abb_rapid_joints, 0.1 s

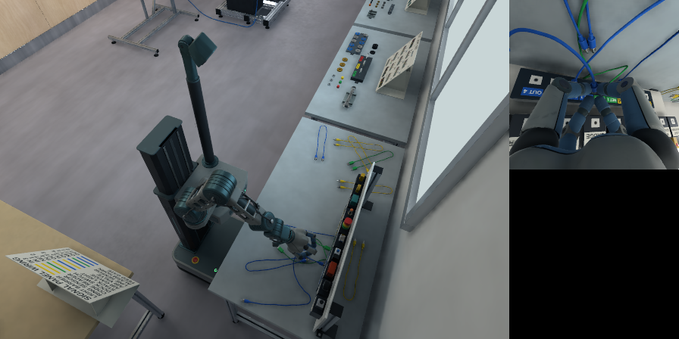R joints 86 -90 28 115 -13 -3 -61, 582 -51 107, 61 27 -74, 19 86 47, 13, tips 0 -19 157, 19 0 157, 0 13 155, -12 0 155. Torso joints 580. Base. Camera 589 -611 1385, -27 53 -81, 90 44 -1
MoveAbsJ [85.9,-90.3,27.7,115.3,-13.0,-3.1,-60.7], vmax, fine, tool0;
g_MoveTo 13.2;
Set_thumb [0.0,-18.8,156.7];
Set_index [18.9,0.0,156.5];
Set_middle [0.0,13.4,154.5];
Set_ring [-12.1,0.0,154.7];
Set_torso [579.9];
Set_base [0.0,0.0,0.0];

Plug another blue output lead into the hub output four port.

MoveAbsJ [83.3,-96.9,27.7,118.3,-0.8,-11.4,-46.4], vmax, fine, tool0;
g_MoveTo 0.0;
Set_thumb [0.0,-15.8,155.3];
Set_index [12.8,0.0,153.8];
Set_middle [0.0,13.6,155.1];
Set_ring [-12.3,0.0,155.2];
Set_base [0.1,0.0,0.0];
